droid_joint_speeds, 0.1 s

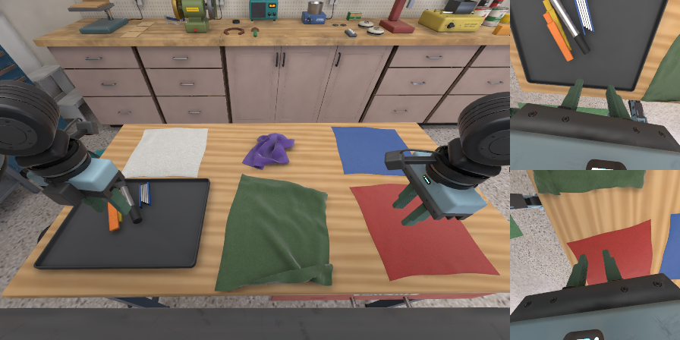R joints 93 69 -64 131 90 -101 -29, 367 -307 1003, 0 -1 -100, 100 -1 0, 29. L joints 99 66 -68 130 93 -101 56, 373 289 1014, 0 -1 -100, -12 -99 1, 43. Torso joints 450. Base. Head 0 49. Camera 166 0 1361, 66 0 -75, 0 -100 0

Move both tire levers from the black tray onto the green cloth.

[-0.02, 0.00, -0.01, -0.01, -0.01, 0.01, -0.01, 0.74, 0.02, 0.23, -0.25, -0.24, -0.12, 0.22, 0.11, 0.62, 0.004, 0.000, 0.000, 0.00, 0.00, 0.00]
